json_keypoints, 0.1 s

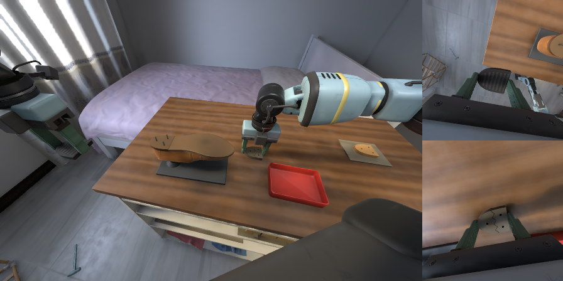R 496 -282 16, 0 0 -100, -46 -89 0, 62. L 531 220 176, 0 -2 -100, -46 -89 2, 62. Base. Head -18 45. Camera 215 -25 417, 67 -22 -71, -31 -95 0
{"right": {"points": [495.9, -282.4, 136.3, 515.1, -246.0, 16.4, 477.7, -318.8, 16.3]}, "left": {"points": [530.8, 222.0, 295.6, 512.0, 183.3, 176.3, 550.0, 256.0, 175.0]}, "base": [0.0, 0.0, 0.000], "head": [-0.314, 0.785]}

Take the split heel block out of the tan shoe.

{"right": {"points": [495.9, -282.2, 134.3, 520.4, -235.8, 14.3, 472.4, -329.0, 14.3]}, "left": {"points": [531.1, 221.9, 295.6, 514.6, 187.7, 176.2, 548.0, 251.6, 175.0]}, "base": [0.0, 0.1, 0.000]}
